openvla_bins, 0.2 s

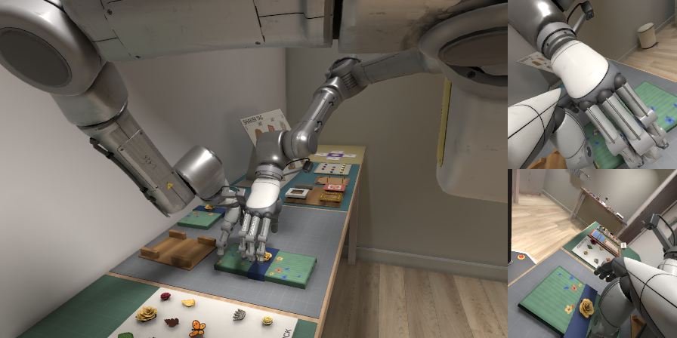R 33 172 745, 4 96 26, -38 26 -89, 104, tips 8 -20 128, 25 123 129, 6 123 130, -11 123 126. L -34 167 766, 5 96 29, -42 28 -86, 104, tips 8 20 127, 25 -122 129, 6 -123 130, -12 -123 125. Camera 426, -4 -96 -27

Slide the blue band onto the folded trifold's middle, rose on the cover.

138 121 119 135 123 144 255 128 128 128 128 128 128 128 128 128 128 128 128 122 121 100 128 128 128 255 128 128 128 128 128 128 128 128 128 128 128 128
